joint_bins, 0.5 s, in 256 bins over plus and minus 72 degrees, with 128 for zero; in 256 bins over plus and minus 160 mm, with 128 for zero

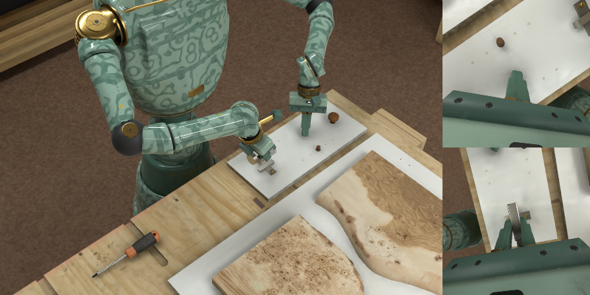R joints 71 23 -84 95 -126 79 -43, 442 6 981, 1 39 -92, 100 0 1, 17. L joints 44 53 -63 115 -148 79 -13, 426 196 930, 26 -27 -93, -73 -69 -1, 0. Torso joints 418. Base. Camera 1263 -820 2274, -52 43 -74, 64 76 -1

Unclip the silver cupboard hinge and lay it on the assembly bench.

129 129 128 130 128 129 129 0 132 130 130 135 126 137 135 0 128 128 128 128
